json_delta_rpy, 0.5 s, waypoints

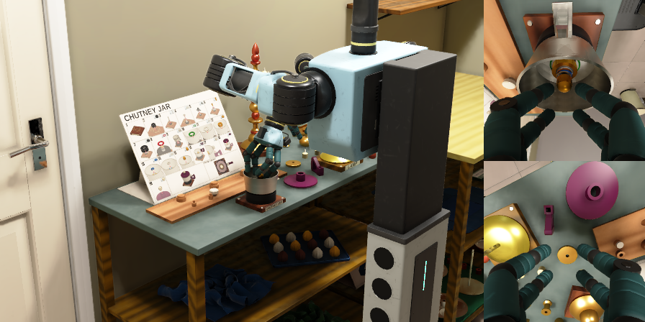R 451 -281 130, 0 0 -100, 38 92 0, 30, tips 18 -23 131, 19 23 131, -19 23 131, -19 -23 132. L 381 16 104, 1 49 -87, -100 3 0, 23, tips 19 20 131, 19 -20 131, -19 -20 131, -19 19 131. Base. Camera -919 1446 887, 64 -67 -36, -73 -69 -1

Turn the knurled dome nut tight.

{"right": {"position": {"x": 0.2, "y": 0.1, "z": -0.2}, "thumb": {"thumb_x": 0.0, "thumb_y": -0.1, "thumb_z": 0.0}, "index": {"index_x": 0.0, "index_y": 0.1, "index_z": -0.1}, "middle": {"middle_x": 0.0, "middle_y": 0.1, "middle_z": -0.1}, "ring": {"ring_x": 0.0, "ring_y": -0.1, "ring_z": -0.1}}, "left": {"position": {"x": -14.1, "y": -9.5, "z": -0.7}, "rotation": {"roll": 0.1, "pitch": -0.2, "yaw": 78.4}, "thumb": {"thumb_x": 0.0, "thumb_y": 0.7, "thumb_z": 0.0}, "index": {"index_x": 0.0, "index_y": -0.3, "index_z": 0.1}, "middle": {"middle_x": 0.0, "middle_y": 0.1, "middle_z": 0.1}, "ring": {"ring_x": 0.0, "ring_y": 0.6, "ring_z": 0.0}}}
